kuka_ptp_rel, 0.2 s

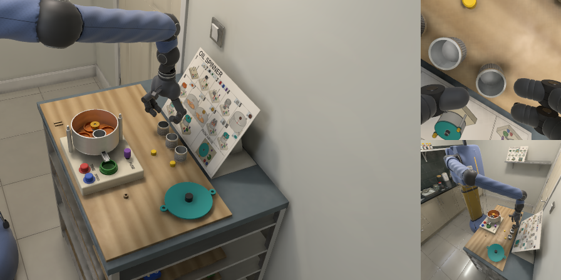R joints 87 9 -113 60 -69 9 1, 932 -18 93, -1 0 -100, -79 62 1, 46, tips 0 -35 159, 15 34 160, -15 34 160. Torso joints 897. Base. Camera 807 -1327 1141, 17 74 -65, 98 -14 11

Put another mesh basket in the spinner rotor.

PTP_REL {A1 -0.30, A2 -0.07, A3 -0.04, A4 -0.12, A5 0.20, A6 -0.17, A7 0.00}
GRIP(45.7)
